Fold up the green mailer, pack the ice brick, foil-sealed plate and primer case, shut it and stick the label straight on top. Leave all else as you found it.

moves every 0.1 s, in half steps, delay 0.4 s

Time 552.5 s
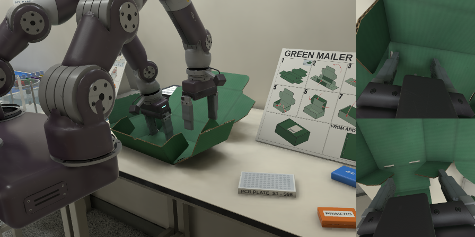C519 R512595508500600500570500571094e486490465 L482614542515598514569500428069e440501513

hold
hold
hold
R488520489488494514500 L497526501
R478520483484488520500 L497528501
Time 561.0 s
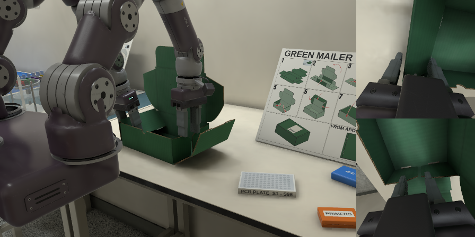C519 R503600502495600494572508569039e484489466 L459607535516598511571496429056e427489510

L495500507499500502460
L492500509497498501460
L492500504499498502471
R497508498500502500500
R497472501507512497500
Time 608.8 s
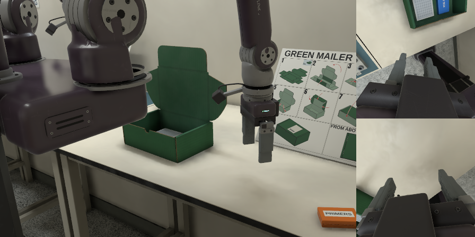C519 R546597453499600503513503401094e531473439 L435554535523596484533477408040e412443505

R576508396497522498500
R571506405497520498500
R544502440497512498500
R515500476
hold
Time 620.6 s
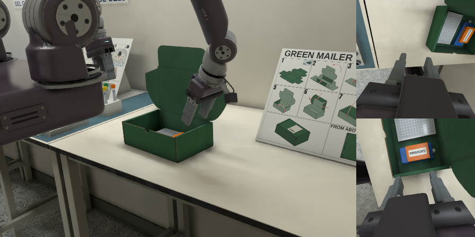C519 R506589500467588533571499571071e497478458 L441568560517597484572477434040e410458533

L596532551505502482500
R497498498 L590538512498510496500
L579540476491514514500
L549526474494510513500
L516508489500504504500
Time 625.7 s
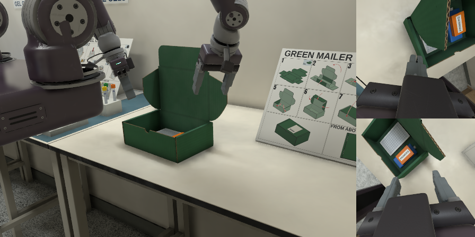C519 R523565500479588543598518512071e495464449 L458583550531594484506481402002e419470532

R509578534461560518500 L510522480510572473500
R476608511449548520500 L505512489506544483500
R461612494448536522500
R473572490466522512500 L498500499
hold
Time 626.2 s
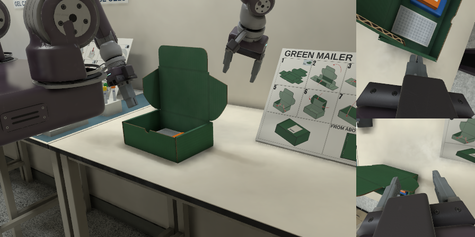C519 R540568518487591539582532452071e503474460 L460590546534589469436498423002e419479535

R496500495
hold
hold
hold
hold
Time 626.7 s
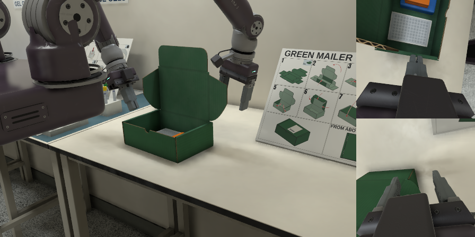C519 R535584517483597517569524431071e504486469 L460590545534588468431500428002e419480535

L497498501
hold
L498498499
hold
R498498499
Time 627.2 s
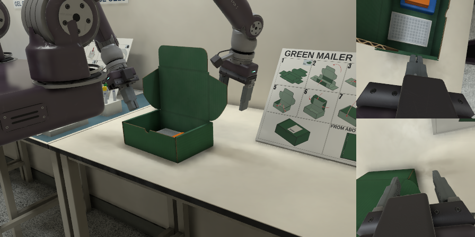C519 R535584517483597517569524432071e504486469 L460590546534588468431500427002e419480535

R498498499500500500460 L499504497500500500540
R498498499500500500460 L502510494500500500540
R498498499500500500460 L502516494500500500540
R498498499500500500468 L500520496500500500535
R499498497 L499522497
R503498499 L498520499
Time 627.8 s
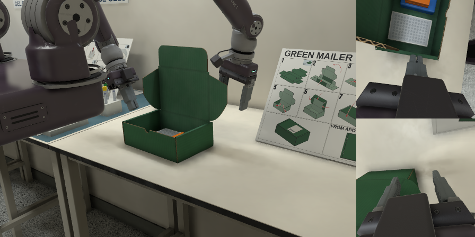C519 R535584517483597517569524432054e504486469 L460591545534588468431500427019e420481536

R495498485 L498516499
R479498458 L498512499
R460498447501500498500 L498508496
R448502458504502498500
R443502478509502494500
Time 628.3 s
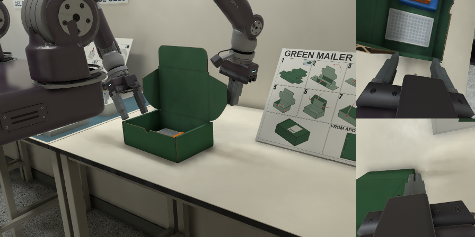C519 R535584517483597517569524432002e504485468 L461597545534588467431499428069e421486537

R443498497513504487500
R447492514519506481500e459462498 Le503506499
R456488529526508478500
R459494528524510477500
R455506519520508480500
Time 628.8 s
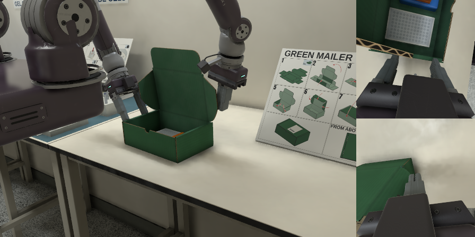C519 R524584507488597523569525432002e497474464 L461597545534588467431500428069e421486537

R455508514512504489500
R458504521507500497500
R470500536
R483498546
R493498545
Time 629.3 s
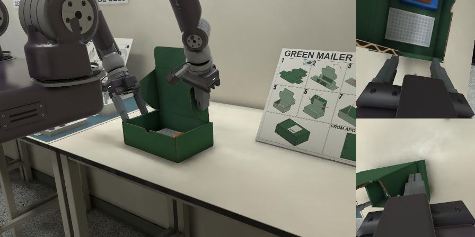C519 R512584512509591540569523431001e482473459 L461597545534588467431500428069e421486537

R501500540
R504500531
R503498521
R496496500499500502500
R484496473498500503500
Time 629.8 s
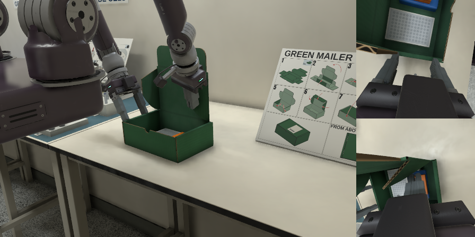C519 R507585521510590542569524432002e481475466 L461597545535588468431500427069e421486537

R485496448493498507500
R498498428488496511500
R519498422486494515500
R541492424485494516500
R526466436484496507500
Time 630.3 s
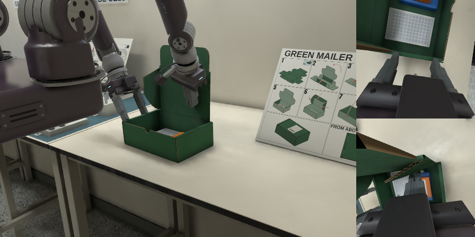C519 R506584521508591540569524431002e481472465 L461597545535588467431500427069e421486537

R483424452485500486500
R455398478489502476500
R452398508492502479500
R460404529493502484500
R466400547494502487500
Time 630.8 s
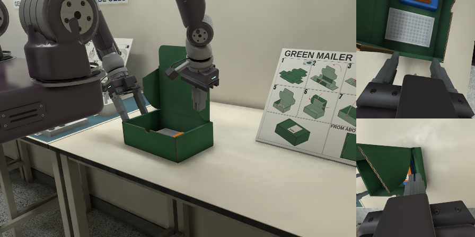C519 R511579503499596529569521431002e485459460 L461597545535588467431500428069e420486537

R469396561496500488500
R477400578497500489500
R489416592499502490500
R512454609499502494500
R529488608
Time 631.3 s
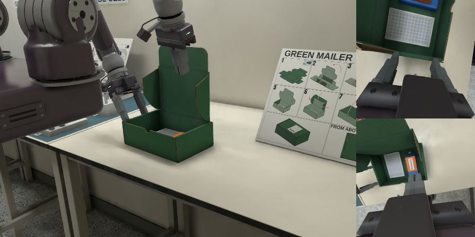C519 R500551509516596523571505430002e468441455 L461597545535588467431500428069e421486537

R523502569
hold
hold
R499496497
R502502501501498498540
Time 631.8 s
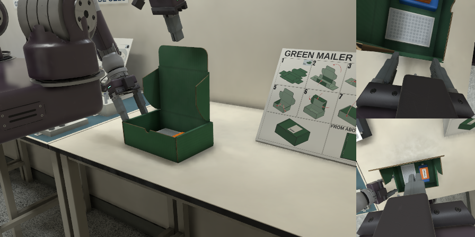C519 R501537535521595521570500429002e468448467 L461597545535588467431500428069e421486537

R507518507500498500540
R510532511500498500537
R508532510
R503524502
R492516490
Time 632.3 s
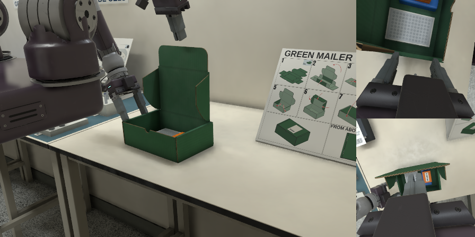C519 R502538537522595522571500430035e468449468 L461597545535588468431501428069e421486537

R481512478
R473518471
R471526467
R469538466
R471548467
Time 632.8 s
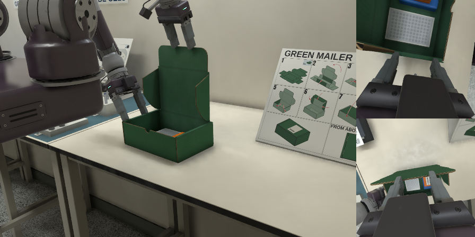C519 R502544537522595523572500430056e468450469 L461597545535588468431501428069e421486537

R473560471
R479558477
R485558483
R489558488
R498550496
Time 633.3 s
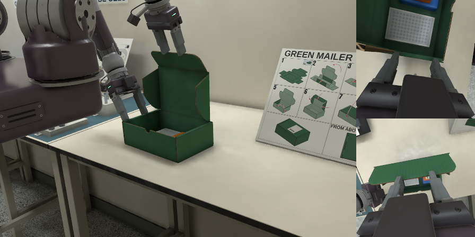C519 R494550529522595523572500430056e465448467 L461597545535588468431501427069e421486537

R503542502
R506532506
hold
R496470495
R490428489
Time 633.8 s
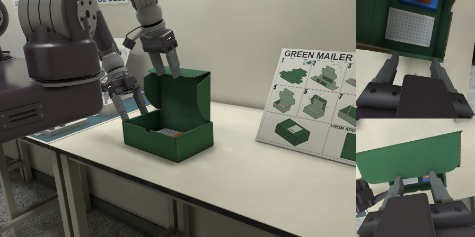C519 R491564526521595522572500430057e466455473 L461597545535588468431500427069e421486537

R498404496
R512406510497494501500
R527434529487464499500
R535462541479434496500
R538478541477422495500
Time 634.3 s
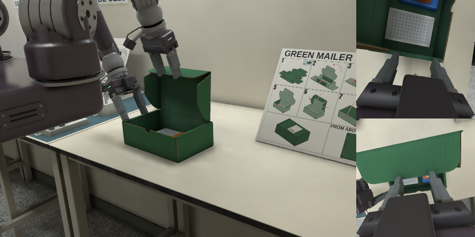C519 R491557526522595522572500430057e465449468 L461597545535588467431500428069e421486537

R533482535478420493500
R524488522482420491500
R515494514485418490500
R511498509487418487500
R507500507490418486500
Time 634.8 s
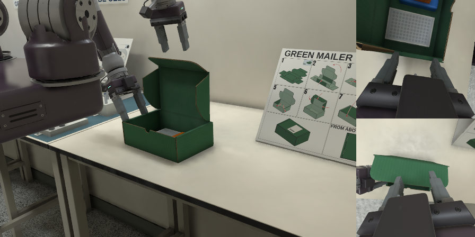C519 R499544535515598516596490472056e470452471 L461597545535588467431500428069e420486537

R505502503489418488500
R505502503490426489500
R502502501495458492500
R501500498499486497500
hold
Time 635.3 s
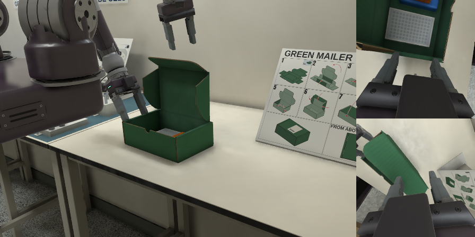C519 R503543539513598514586482549056e472455474 L461597545535588467431500428069e421486537

hold
R489520488
R477538476
R477542476
R482538479
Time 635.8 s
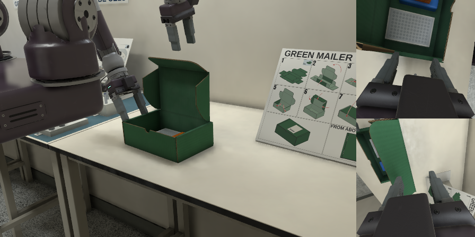C519 R503544539513598514568481570056e472455474 L461597545535588468431500428069e421486537

R488538485
R492538490
R492540490
R489540488
R473546471
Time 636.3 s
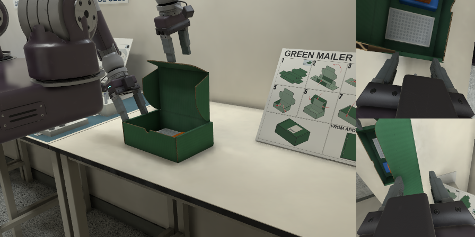C519 R499553534513598514569481570057e471455474 L461597545535588468431500428069e421486537

R457552456
R454554452
R460558458
R470556469
R477554476
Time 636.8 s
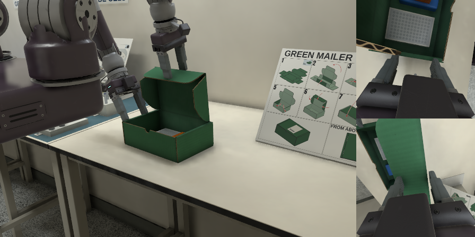C519 R494565529513598514569481570056e469458476 L461597545535588467431500428069e421486537

R484552480
R490544486
R494540491
R495536492
R496532495500502500500
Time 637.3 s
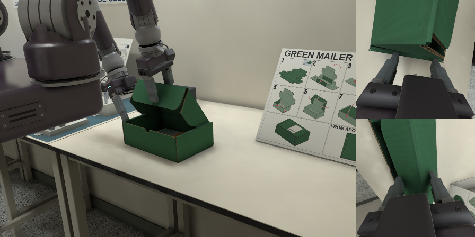C519 R484579520513598514569480570058e467463479 L461597545535588468431500427069e421486537

R496530495
R498526496
R499520494
R499512497
hold
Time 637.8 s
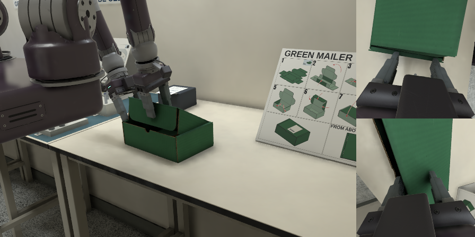C519 R482589518514598514569480570058e466469482 L461597545535588468431500427069e421486537

hold
hold
R497514493500500500512
R490524486
R491526487
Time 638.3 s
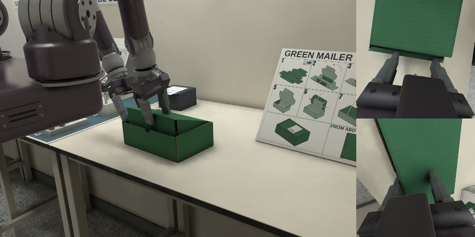C519 R481592517514598514569480570058e466471482 L461597545535588468431500427069e421486537

R492524490
R494522491
R497520493 L498504496
R498516496 L498490496
R499512497 L498478496
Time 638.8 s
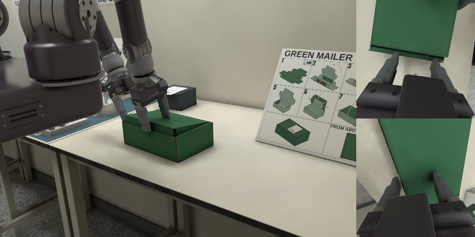C519 R479597515514598514569480570071e465476481 L461597545535588467431500428069e421486537

L499478497
L501490498
hold
hold
R502470497 L493472533510492506464
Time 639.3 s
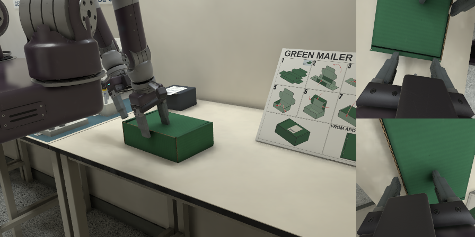C519 R479600514514598515569480570070e464479480 L461594545534588468431500427070e420483536

R510436499496500502500 L483446565522484518500
R537434505495500504500 L465448563534482536500
R564456507494500506500 L453460556548484544500
R582472509494500506500 L468470562556486524500
R587476512496500507500 L487480572560488495500
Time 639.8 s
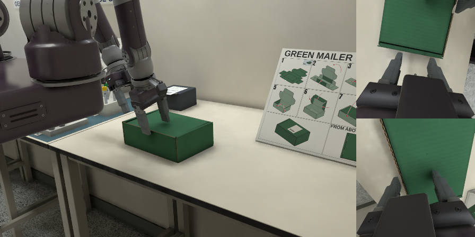C519 R480593515514598514569480570070e465472480 L459588552530592476436501424033e419477535

R585476516496500507500 L516492588559494474500
R578478516495500504500 L540498606561498460500
R549488509 L556506618561500456500
R518496502 L563510622563502457500
R501498498 L569510616562502458500
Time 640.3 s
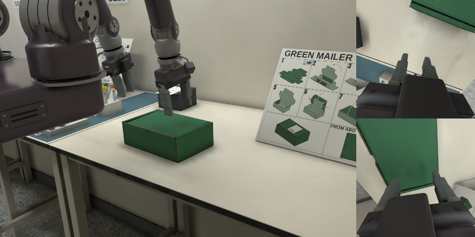C519 R501585519508599509570488570070e480468480 L454582571522594526446534423034e419468529

L565510603558500464500
L538506559538500477500
L513498517
hold
L498496496
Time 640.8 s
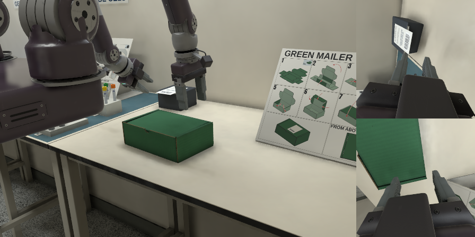C519 R507583520507599508570489571070e483469480 L471585603551554567468584457034e423493538

hold
hold
L502512508516502486500
L503524514532506475500
L508536514537504471500
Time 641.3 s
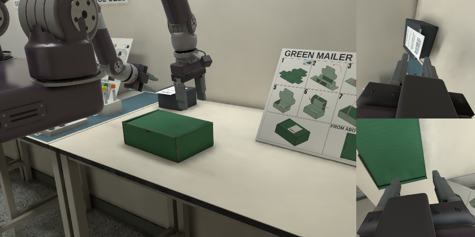C519 R507583520508599508570489571070e483469480 L473585605553547571471588462034e423496539

L513540517534502472500
L518532521528500478500
L521518523522500483500
L523508524514500490500
L521502523
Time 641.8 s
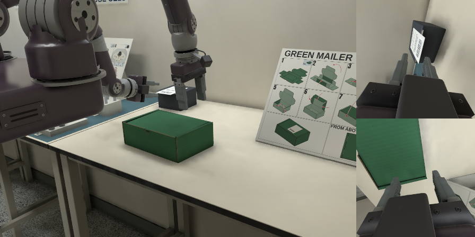C519 R507584520508599508570489571070e483469480 L475592610561518577489598486034e422520541

L515498517
L509498508
L503498502
hold
hold
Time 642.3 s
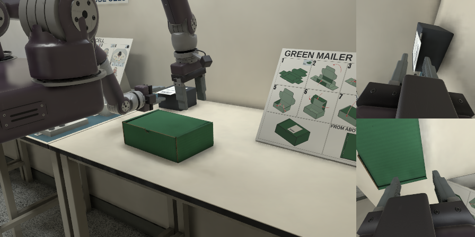C519 R507584520508599508570489571070e483469480 L481595617562505578497600496034e422535540

hold
hold
hold
L499496494
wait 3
L499496497500500500466
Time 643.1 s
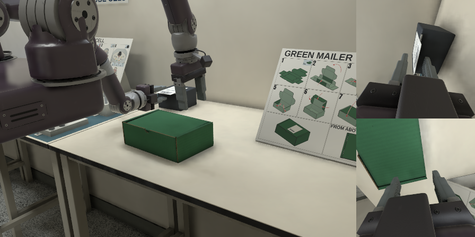C519 R507584520508599508570489571070e483469480 L481595617562505578497600496034e423535540

hold
hold
hold
hold
hold
L499494497
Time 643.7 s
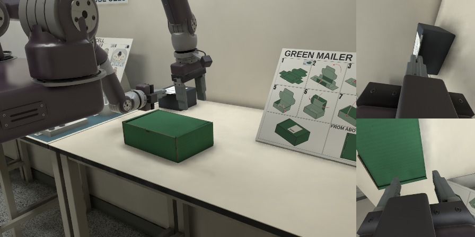C519 R507584520508599508570489571070e483469480 L481595617562505578497600496000e423535540

L499486497
L499474497
L499462497499500502500
L498446485498500503500
L499430464496502502500
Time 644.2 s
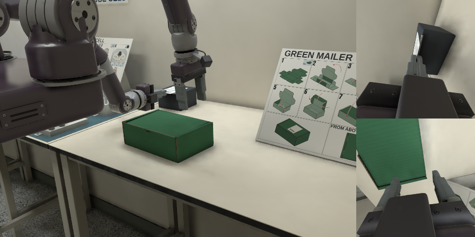C519 R507584520508599508570489571070e483469480 L481594617562505579497600496000e423533541

L499440433
L498468402500502500500
L497490385502504501500
L497496380
L497498380501502498500
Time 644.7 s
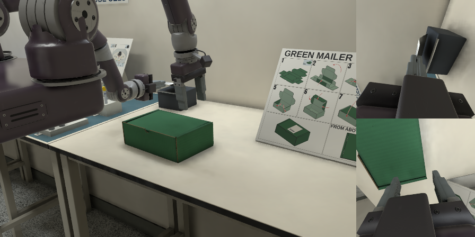C519 R507584520508599508570489571070e483469480 L481581612562508578495600494000e425515539

L498502379501504498500
L497504380
L496506379503502499500e524506421
L494506378503504499500
L496506379
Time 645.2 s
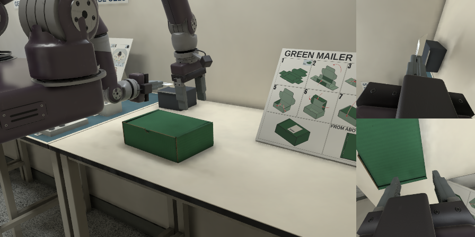C519 R507584520508599508570489571070e483469480 L480580580564509576495600493000e432508524

L497506380501504498500
L496508379
L496508379501502498500
L496506379503504499500
L496504405
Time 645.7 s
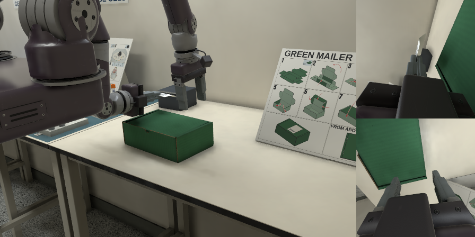C519 R507584520508599508570489571070e483469480 L480582547566508575494600494000e439509500

L498502454
hold
L499500502
hold
hold
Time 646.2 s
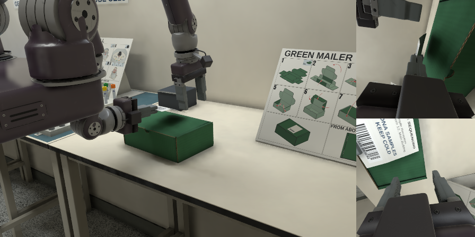C519 R507583519508599508570489571070e483469480 L479584518568507573495600495000e440511475

R482500522500500500460 L498512499502500497500
R465506544500498500460 L500526500
R460512553500498500460 L499528502501500498500
R461518551500500500476 L497526501
R461528544 L498520499
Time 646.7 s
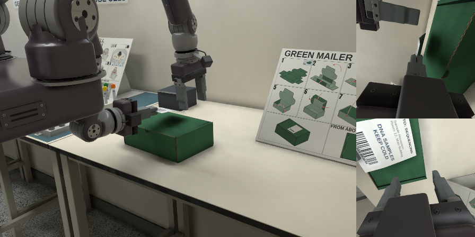C519 R507584520507599508570489571070e482470481 L479584518568507573495600495000e440513475

R464536534 L498512499
R478538519
R492536505
R498530499
R498520499
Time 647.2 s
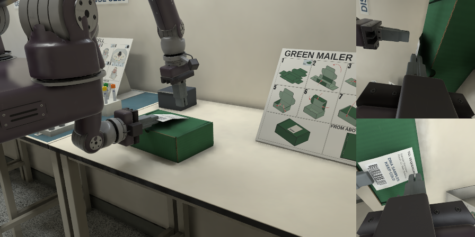C519 R497590533508599507570490571003e476479489 L479591519568505573496600496000e440520475

R498512499
R498508499
hold
hold
hold
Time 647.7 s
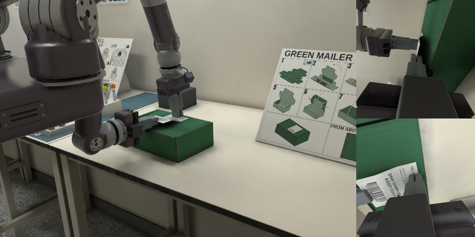C519 R495597535507599507570490571003e476485491 L479592519568505573496600496000e440520476

Le510502495
Le518502495
L498496496502500501510
L498492496502500501509
L489492491501506498500
